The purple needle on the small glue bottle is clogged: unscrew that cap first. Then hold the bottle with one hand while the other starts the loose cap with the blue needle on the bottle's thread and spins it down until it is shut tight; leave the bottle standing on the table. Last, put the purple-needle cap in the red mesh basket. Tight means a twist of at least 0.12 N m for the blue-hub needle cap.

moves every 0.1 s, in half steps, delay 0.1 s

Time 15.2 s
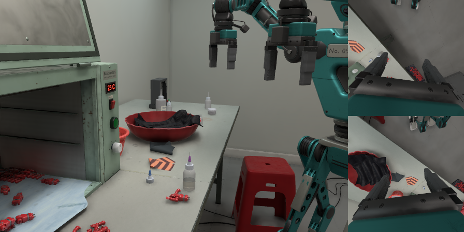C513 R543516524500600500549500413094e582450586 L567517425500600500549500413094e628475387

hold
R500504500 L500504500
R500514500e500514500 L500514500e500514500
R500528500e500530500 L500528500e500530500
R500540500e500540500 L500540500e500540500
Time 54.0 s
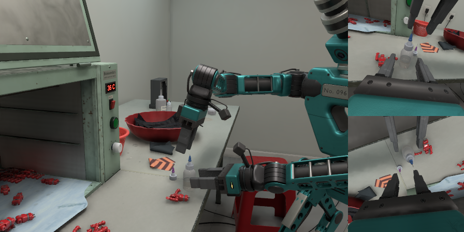C513 R507571454471596500471492405040e546531522 L518587442411521541542500591056e627548386

R491512516506468514500 L535492484
R489510515504466514500 L534488486
R491512516503466516500 L532484485
R491514516505468516500 L530484485
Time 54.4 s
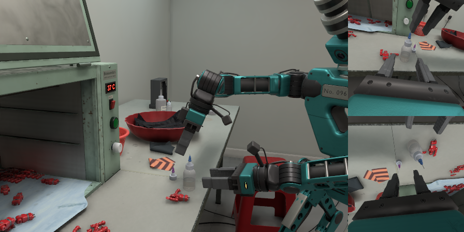C513 R505573458460592495497493400040e545533531 L526584439411521541542500591056e632544381

R491514514505468516500 L530480485
R489512513506468514500 L530478486
R489512513504472514500 L529478488
R491512510503478511500 L529480488
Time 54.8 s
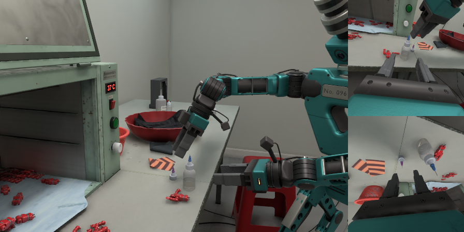C513 R503576461451587488521498402040e544535539 L533580436411521541542500591056e638539376

R489512507502486507500 L527480488
R489512503501492504500 L525482487
R487510500 L520484490
R488508498 L517488493
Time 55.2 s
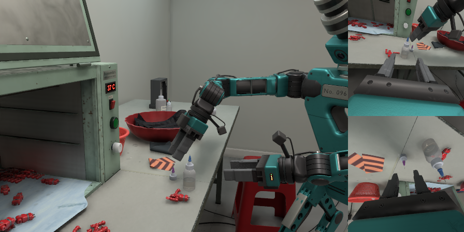C513 R500579461449585485529500404040e544536542 L538576433411521541542500591056e643535373

R492508498 L510492495
R496506499 L507496498
R498502499 L503498499
hold
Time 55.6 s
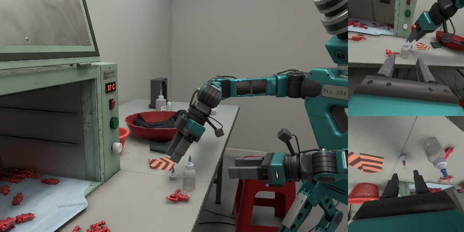C513 R499580461449585485529500404040e544537541 L540575432411521541542500591056e645534372

hold
R500506500
R500516500 L500500500
R500530500e501508498
R500538500e501510498
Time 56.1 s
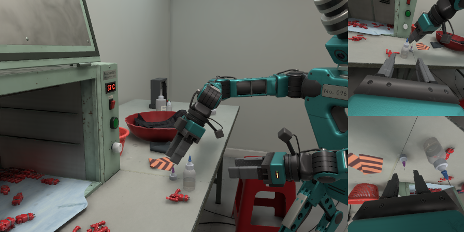C513 R499582461449585485529500404040e544538541 L540575432411521542542500591056e645534372

R500542500e501512498
R499544502e502518501
R500534500
R500524500
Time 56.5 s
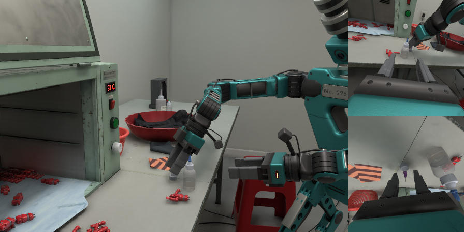C513 R499591461449585485529500404040e545541541 L540575432411521541542500591056e645534372

R500514500
R500508500
hold
hold
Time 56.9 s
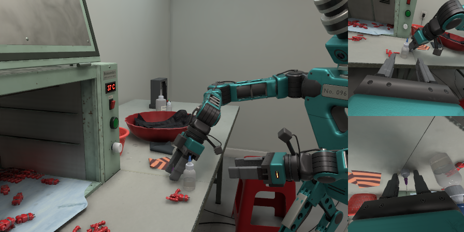C513 R499594461449585485528500404040e545542541 L540575432411521541542500591056e645534372

R500500500500500500477
hold
hold
hold
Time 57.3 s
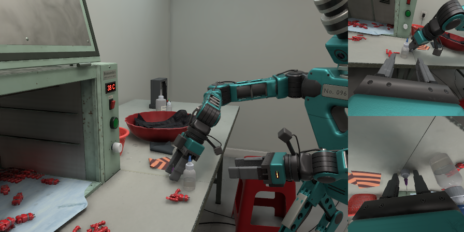C513 R499594461449585485528500404030e545542541 L540575432411521541542500591056e645534372

hold
hold
hold
hold
R500488500
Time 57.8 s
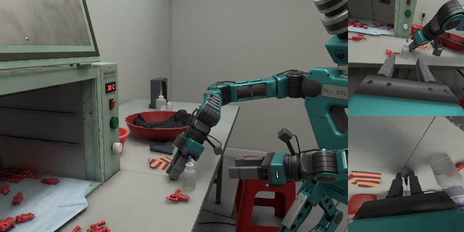C513 R499594461449585485528500404021e545542541 L540575432411521541542500591056e645534372

R499476502
R494460506
R487448515501502504500
R473444531499504508500
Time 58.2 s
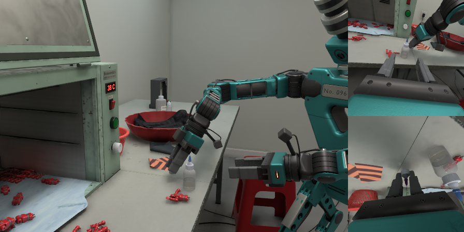C513 R498586463448584485528500404021e545539542 L540575432411521542542500591056e645534372

R458448545496506511500
R442456561495508515500
R435462570496510518500e505484550
R434464573496510520500e507484551
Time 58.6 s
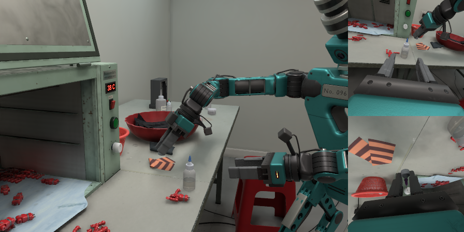C513 R486576475438578486522500403021e545536552 L540575432411521542542500591056e645534372

R434464573496508520500
R432468573497508516500
R432472573498508514500
R432480573499504510500
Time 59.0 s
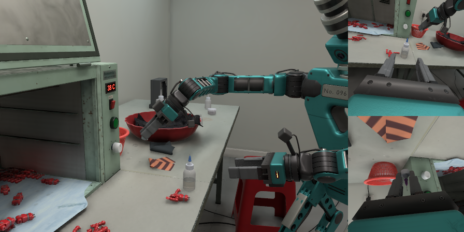C513 R471569492428569488516500401021e547535562 L540575432411521542542500591056e645534372

R430488572
R429492571499502502500e504490514
R429492570
R431492570
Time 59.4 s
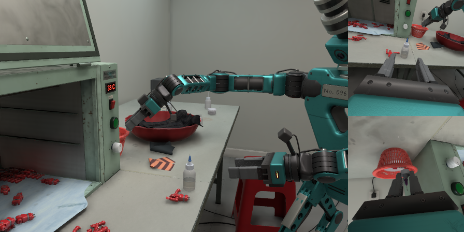C513 R455566508427567489515500401021e548533565 L540574432411521541542500591056e645534372

R434496567
R445500554
R456502538
R470508522
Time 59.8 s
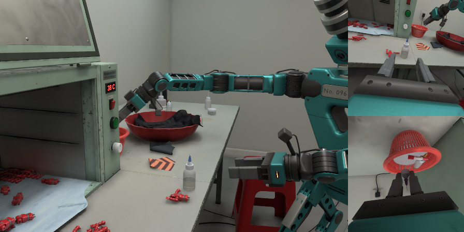C513 R443566520427567489515500401021e547534562 L540575432411521541542500591056e645534372

R480510508
R489506501
R494504500
R498502499
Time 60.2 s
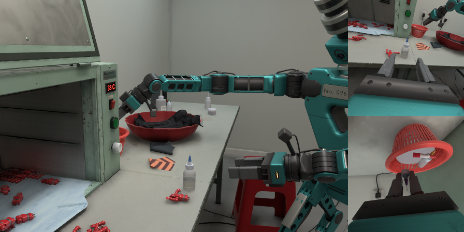C513 R440568521426567489515500401021e546534559 L540575432411521541542500591056e645534372

hold
hold
hold
R496504499
R492510498
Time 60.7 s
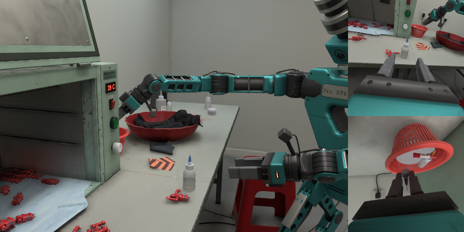C513 R439568521426567489515500401021e546535558 L540575432411521542542500591056e645534372

R487520496499498502500
R482526496
R481530494499500502500
R483530494
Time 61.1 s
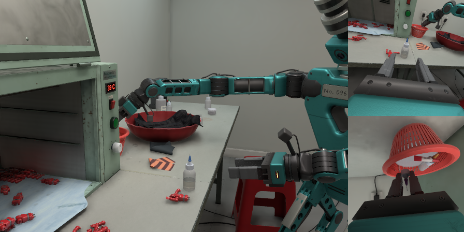C513 R436573520426566488516500401021e545537553 L540575432411521541542500591056e645534372

R489526496
R494520498
R498512499
R498506499500500500510
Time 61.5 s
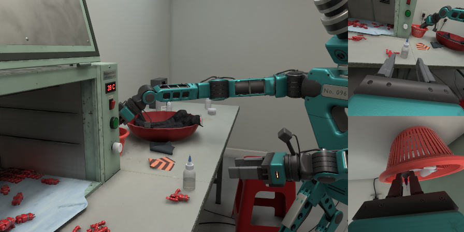C513 R434578519426566488515500401021e545539549 L540575432411521541542500591056e645534372

R500502500500500500508
hold
hold
hold
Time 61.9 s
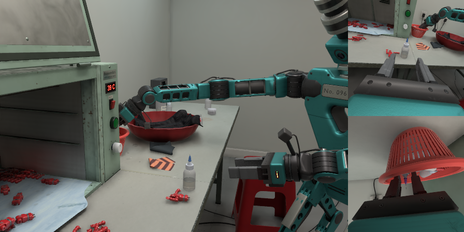C513 R434578519426566488515500401029e545539549 L540575432411521542542500591056e645534372

hold
R502492501
R508480501
R516464501
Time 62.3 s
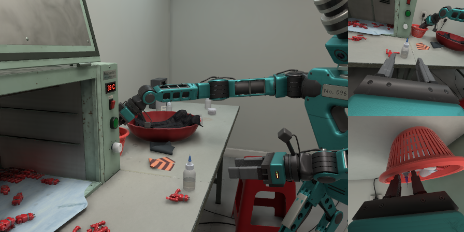C513 R435576519426566488515500401029e545538551 L540575432411521542542500591056e645534372

R524452504e506474546
R537444503
R551440506
R565440508
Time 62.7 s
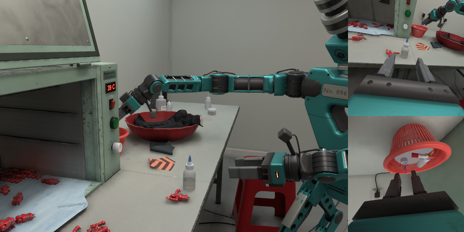C513 R443564520425566488515500401029e548533563 L540575432411521542542500591056e645534372

R573442509
R573446509
R565452506
R549464505
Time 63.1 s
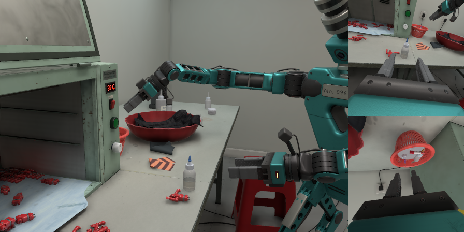C513 R459552522425566488515500401029e553530577 L540575432411521542542500591056e645534372

R530480504
R512492502
hold
hold
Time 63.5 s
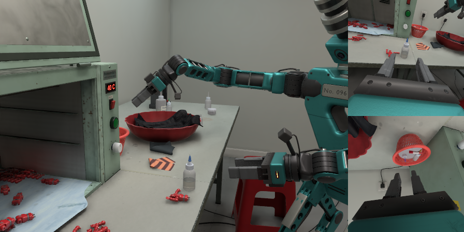C513 R463550523426566488515500401029e555529580 L540575432411521542542500591056e645534372

hold
hold
hold
hold
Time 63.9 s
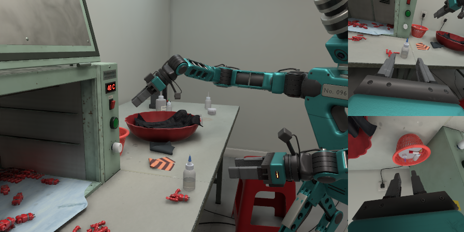C513 R463550523426566488515500401029e555529579 L540575432411521541542500591056e645534372

hold
hold
hold
hold
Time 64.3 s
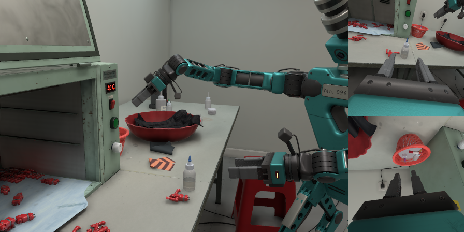C513 R463550523426566488515500401029e555529579 L540575432411521542542500591056e645534372

done
